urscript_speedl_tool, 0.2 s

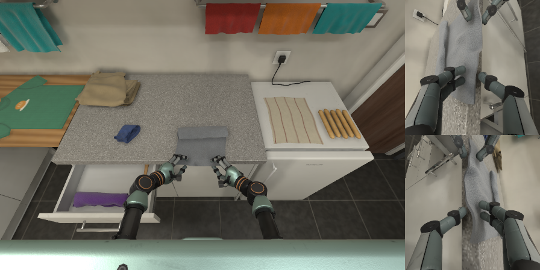R 56 763 351, -62 38 69, 0 -88 48, 23, tips 0 -19 145, 12 19 147, -12 21 147. L -84 758 351, 55 54 64, 0 76 -65, 23, tips 0 19 145, 12 -20 146, -12 -21 147. Base. Head 0 56. Camera 912, 0 83 56, 100 0 0

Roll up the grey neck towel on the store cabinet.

speedl(in_tool([0.006, 0.017, -0.004, 0.14, 0.00, 0.11]), a=5) # right
rq_move(228) # right
set_thumb([0.000, 0.020, 0.000]) # right
set_index([0.000, -0.019, 0.000]) # right
set_middle([0.000, -0.015, 0.002]) # right
speedl(in_tool([0.002, -0.016, -0.003, -0.01, -0.01, 0.01]), a=5) # left
rq_move(227) # left
set_thumb([0.000, -0.020, 0.000]) # left
set_index([0.000, 0.015, 0.000]) # left
set_middle([0.000, 0.018, 0.001]) # left
set_base([0.000, 0.000, 0.00])
set_head([0.00, 0.00])
